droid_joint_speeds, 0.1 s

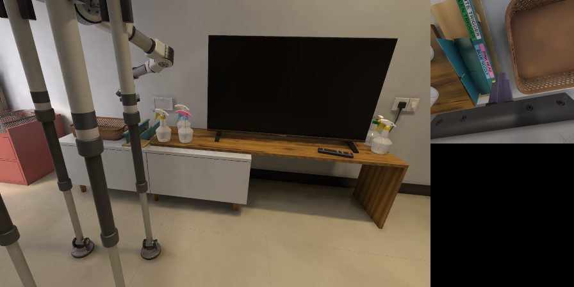R joints 46 67 -111 96 63 -73 68, 693 67 562, 1 0 -100, 14 99 0, 0. Torso joints 580. Base. Camera -640 -459 905, 93 -1 -38, 0 -100 3

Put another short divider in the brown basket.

[0.52, 0.04, -0.25, 0.29, -0.12, 0.10, -0.23, 0.73, 0.000, 0.000, 0.000, 0.00]
